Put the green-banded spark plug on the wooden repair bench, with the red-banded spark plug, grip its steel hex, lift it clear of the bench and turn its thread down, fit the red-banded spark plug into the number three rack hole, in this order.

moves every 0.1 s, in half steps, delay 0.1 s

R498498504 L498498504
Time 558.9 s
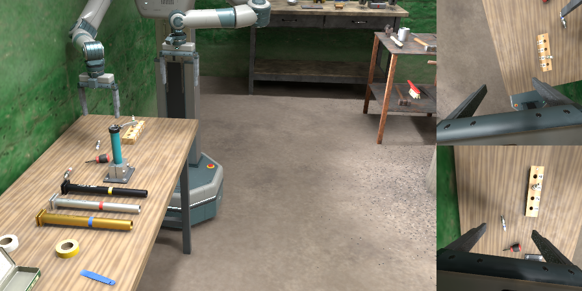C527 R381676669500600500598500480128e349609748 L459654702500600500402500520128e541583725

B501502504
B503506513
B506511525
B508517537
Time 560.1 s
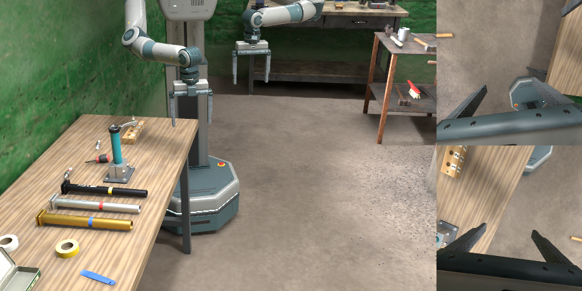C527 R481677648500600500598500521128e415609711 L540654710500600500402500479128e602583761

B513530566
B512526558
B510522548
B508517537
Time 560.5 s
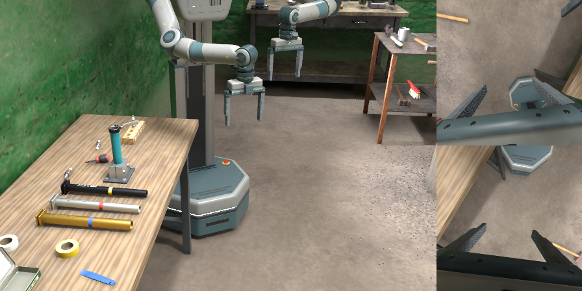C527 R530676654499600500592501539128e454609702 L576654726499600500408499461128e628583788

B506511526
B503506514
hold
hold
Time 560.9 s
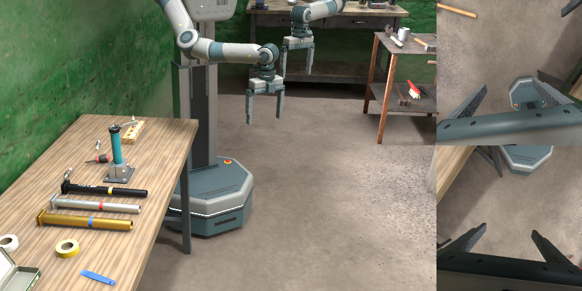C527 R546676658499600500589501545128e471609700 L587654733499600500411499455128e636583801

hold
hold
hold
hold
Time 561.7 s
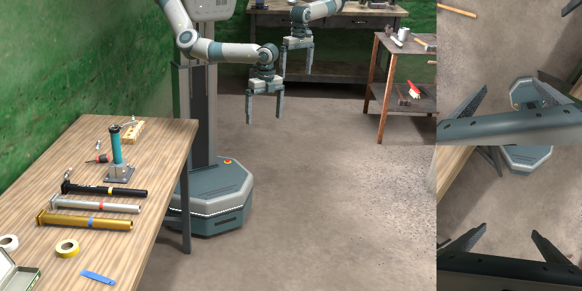C527 R545676657500600500589500545128e471609700 L586654733500600500411500455128e637583801

R451498513500494500491
R413498519504482502500
R384498526508466501493
R360500531513442501500
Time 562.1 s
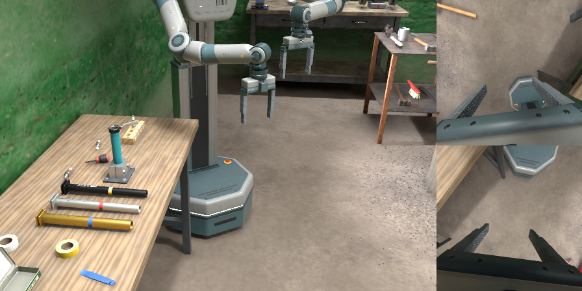C527 R536676660499600501586501551106e463613699 L587654733500600500411500455128e637583801

R352500534517422501493
R353500532522406501500
R358498532524398500492
R362498532528396497500
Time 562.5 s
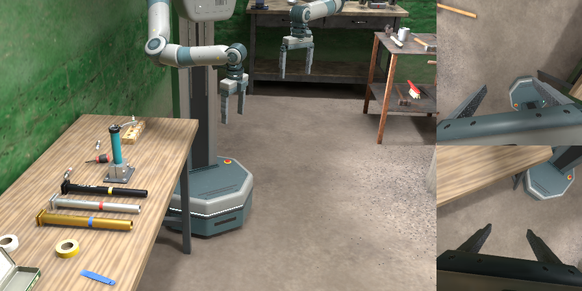C527 R512677665497600509554495584091e440616697 L586654732500600500411500455128e637583801

R365498531528396495493
R365500531528396490500
R365500531530398487493
R365500531531398483500e403468502
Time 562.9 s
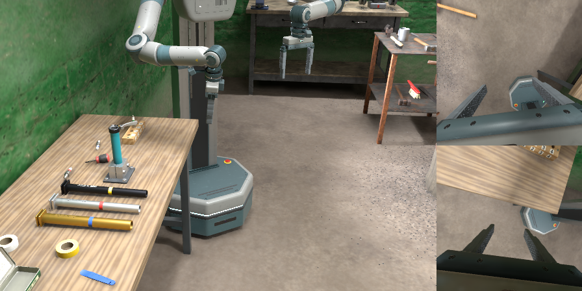C527 R488677669491598520495479598077e421613695 L586654732500600500411500455128e637583801

R367498530532400481492e408452497
R369498530534400478500e411450499
R369500530535402476493e417458505
R370500533536404472500
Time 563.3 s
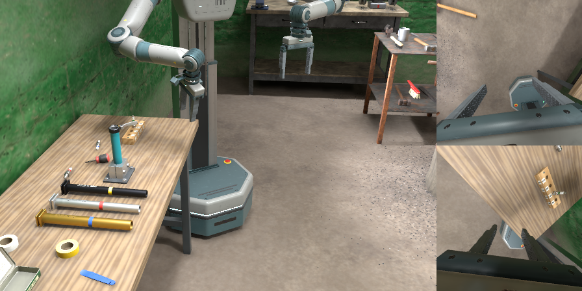C527 R465677674486594532439467572062e403606695 L586654732500600500411500455128e636583801

R370500533535406469493
R370500533537406466500
R370500533537408464492
R365502535538410462500
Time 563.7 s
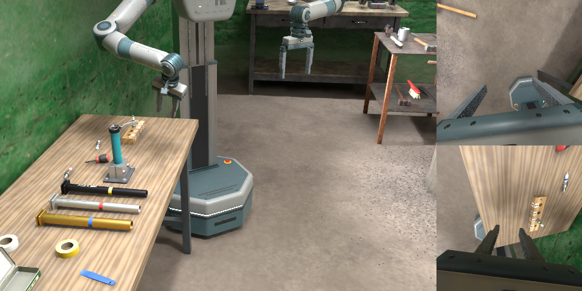C527 R443678679482589542406472519047e388601699 L586654732500600500411500455128e637583801

R363506539536416461493
R366522548531432468500
R376538555524448475500
R405552557515468485500
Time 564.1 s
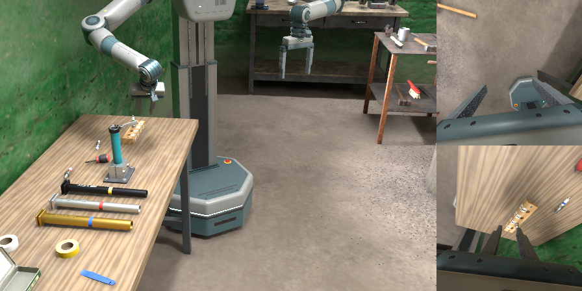C527 R419680686478583551405493470040e375597704 L586654732500600500411500455128e637583801

R436556553
R469544537
R486526522
R498510510
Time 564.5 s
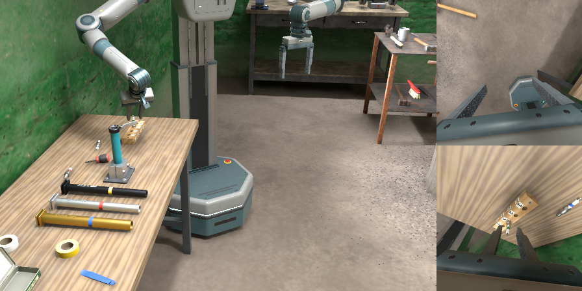C527 R409689694477582553408500460040e368597710 L586654732500600500411500455128e636583801

R499504506
hold
hold
hold
R501498503
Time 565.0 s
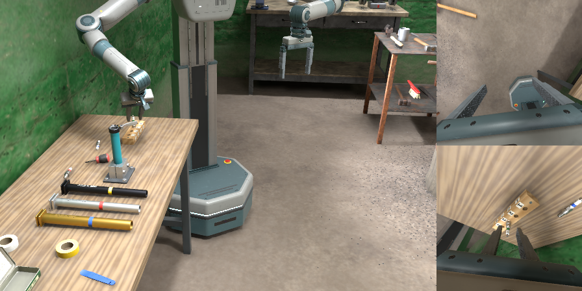C527 R408690694477582553408500460040e368597711 L586654732500600500411500455128e636583801

hold
R503496503
R502496505
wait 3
R498510510
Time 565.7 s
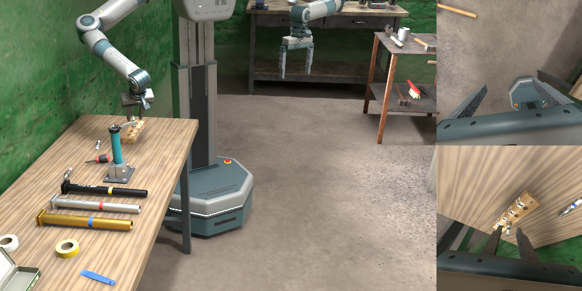C527 R408690695477582553408500460040e368597711 L586654732500600500411500455128e636583801

R497524518
R493536525
R493540527
R491536526
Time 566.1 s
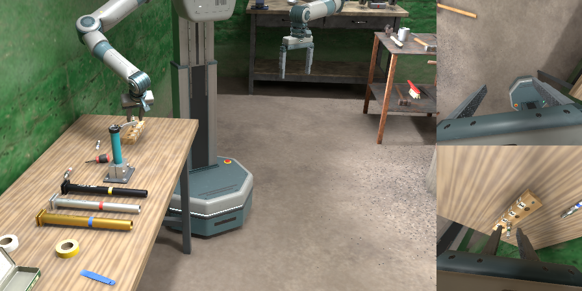C527 R408693697477582553408500460040e367598712 L586654732500600500411500455128e636583801

R493526521498500499500
R496514514
hold
hold
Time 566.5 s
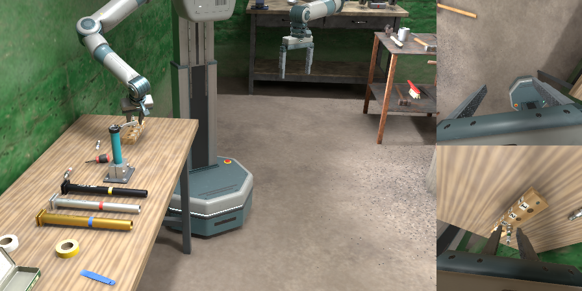C527 R407699700477582553408500460040e367600713 L586654732500600500411500455128e636583801

R499498502500500500460
hold
hold
R501498503
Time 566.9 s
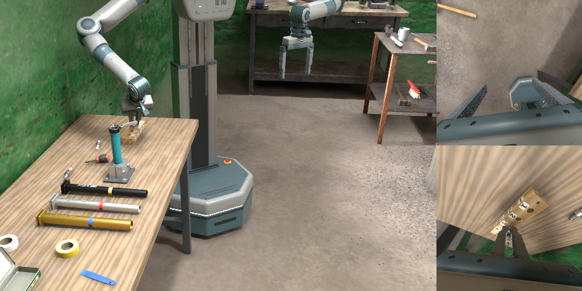C527 R406699700477582553408500460015e367600714 L586654732500600500411500455128e636583801

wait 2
R501488503
R501478503
R501460503
R501446498499502502500
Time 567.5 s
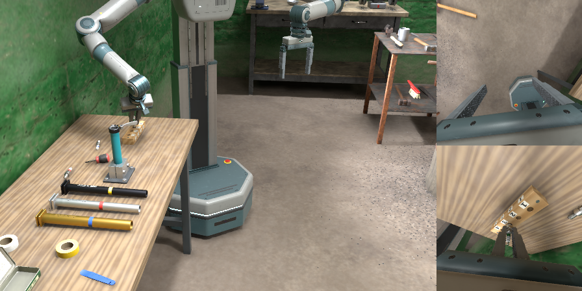C527 R406697700477582552408500460015e366600714 L586654732500600500411500455128e636583801

R500436474488508512500
R499438447475518526500
R497456431461528540500e520486474
R497480427451534548500
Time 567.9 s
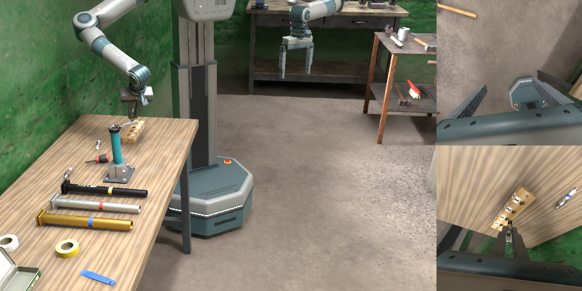C527 R406687695473584546406488467015e364595713 L586654732500600500411500455128e636583801

R497498427442538549500
R498504429437538549500
R498506429433538543500
R498506429430538540500
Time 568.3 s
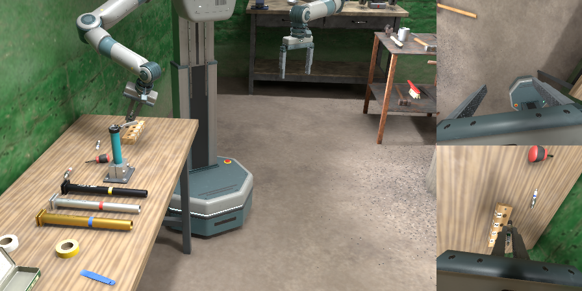C527 R406687682456586526411455498015e369596709 L586654732500600500411500455128e636583801

R497508431427538534500
R499508432424536530500
R499506432422536525500
R499508432420534520500
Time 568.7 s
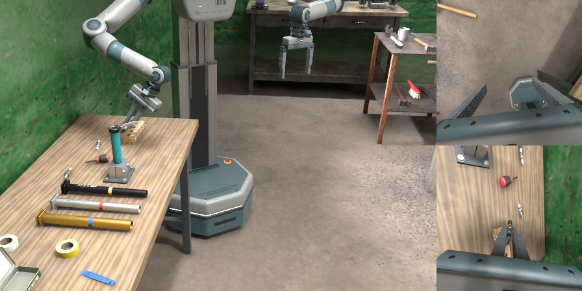C527 R405689669442581501425446539015e374600707 L586654732500600500411500455128e636583801

R496510433419532515500
R497516436416530512500
R498532440416526507500
R499550447418522504500
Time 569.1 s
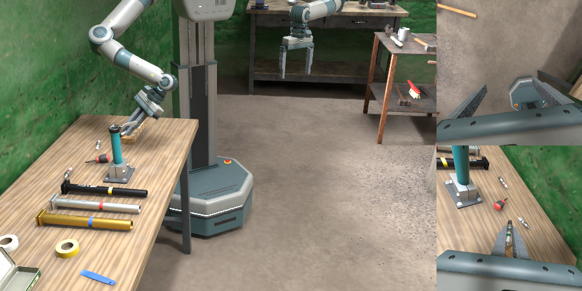C527 R405691657433570476441469574015e380607707 L586654732500600500411500455128e636583801

R499572462436516501500
R499582478457510499500
R500570489477504499500
R501548498
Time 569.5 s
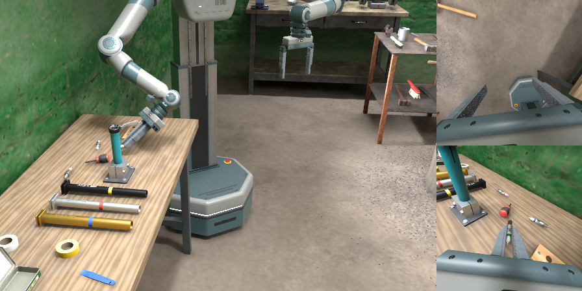C527 R405703651429558460449497586015e387618710 L586654732500600500411500455128e636583801

R499522502
hold
hold
hold
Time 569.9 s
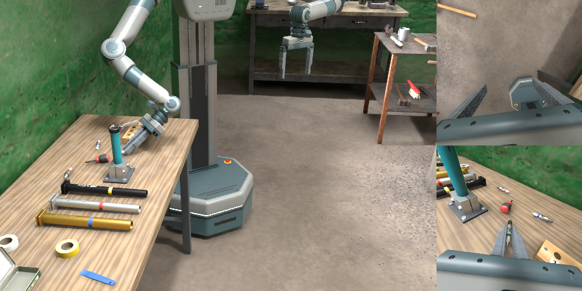C527 R405707650430557458449500586015e390622712 L586654732500600500411500455128e636583801

hold
R499498502500500500525
hold
hold
hold
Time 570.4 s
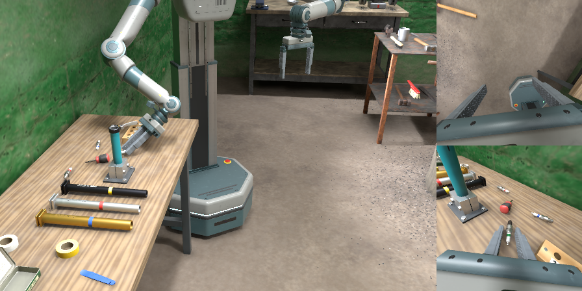C527 R405707650430557458449500586040e390621712 L586654732500600500411500455128e636583801

R501494503
R501474503
R498450499500498500500
R485430480503488497500
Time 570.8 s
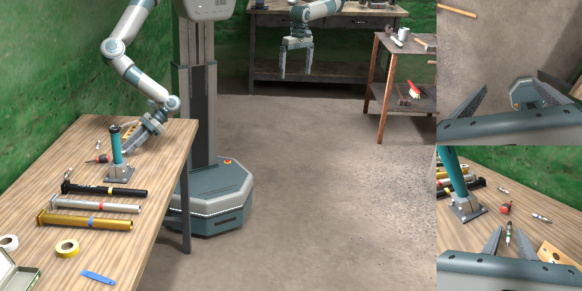C527 R405705650430557458449500586040e389621712 L586654732500600500411500455128e636583801

R469426456509474495500
R450444428515456491500
R437472409516442487500
R428492399516432487500
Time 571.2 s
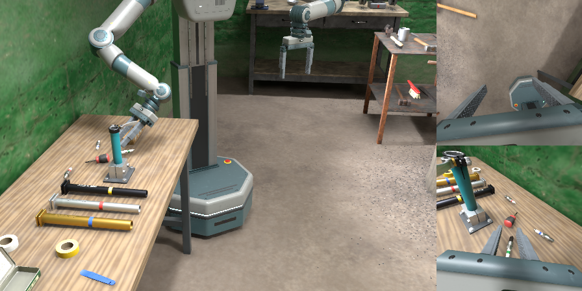C527 R400695642440562450435497576040e378611711 L586654732500600500411500455128e636583801

R425500397514426489500
R417502405511424490500
R409504419508422491500
R400508435503426493500
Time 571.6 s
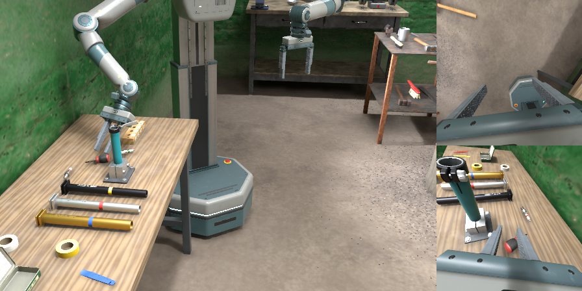C527 R386696624468570436409497542040e363596715 L586654732500600500411500455128e636583801

R393508449499430493500
R396510464498444495500
R405510474499462497500
R433508484498478499500
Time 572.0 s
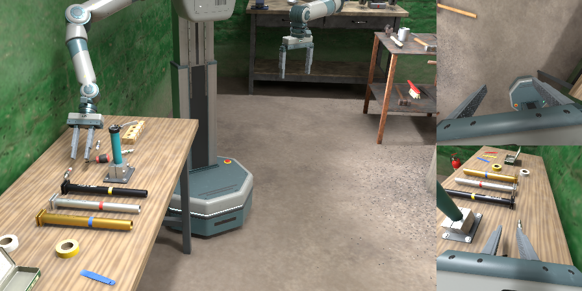C527 R368697614496571430400500505040e355589720 L586654732500600500411500455128e636583801

R460504491
R483500499
R493498501
hold
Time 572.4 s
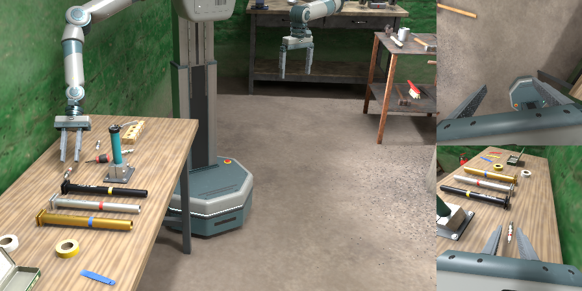C527 R361698612501571429400500498040e355591721 L586654732500600500411500455128e636583801

R498498504
hold
hold
R496510498500502500500
R492522492
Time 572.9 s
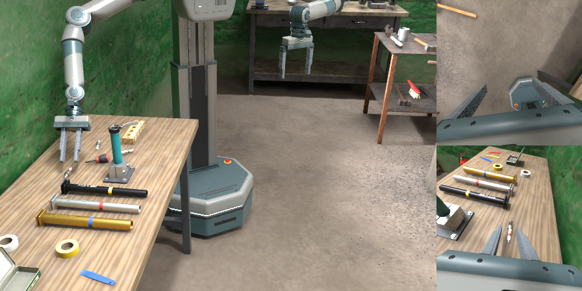C527 R361699612501571429400500498040e355591721 L586654732500600500411500455128e636583801

R493536486500504500500
R495540482
R498536484
R500526489
